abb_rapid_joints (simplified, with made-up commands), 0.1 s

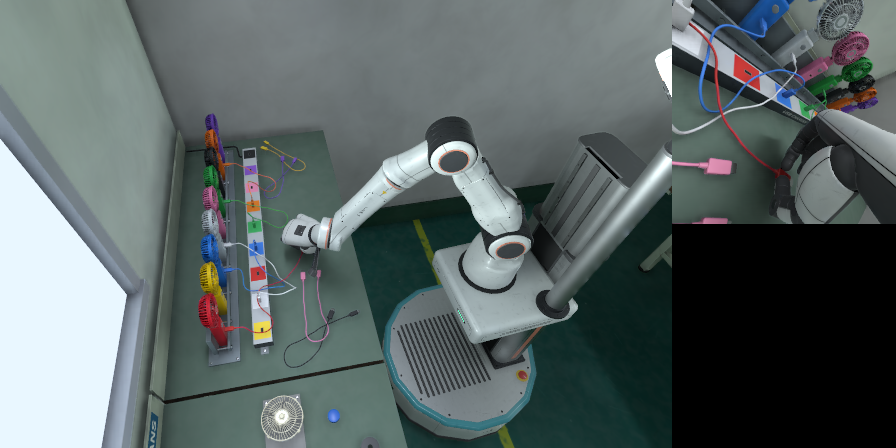R joints 17 29 117 100 -36 -75, 575 -284 16, -19 -30 -94, 76 -65 5, 1, tips 24 49 154, 26 81 157, 9 62 98, -14 57 88, -31 57 79. Torso joints 479. Base. Camera 663 539 1137, -15 -62 -77, -97 25 -1
MoveAbsJ [17.0,29.1,116.7,100.4,-35.5,-74.9], v10, fine, tool0;
g_MoveTo 0.8;
Set_thumb [24.0,49.4,154.4];
Set_index [25.6,81.1,156.8];
Set_middle [9.3,61.9,98.3];
Set_ring [-14.2,57.4,87.5];
Set_little [-30.6,56.5,78.6];
Set_torso [479.4];
Set_base [0.0,0.0,0.0];

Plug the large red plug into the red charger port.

MoveAbsJ [17.0,28.4,116.7,101.9,-35.6,-76.5], v60, fine, tool0;
g_MoveTo 0.2;
Set_thumb [24.2,51.7,153.5];
Set_index [25.5,79.3,156.0];
Set_middle [9.3,62.1,96.9];
Set_ring [-14.3,58.3,86.1];
Set_little [-30.2,56.4,78.4];
Set_base [0.2,0.0,0.0];
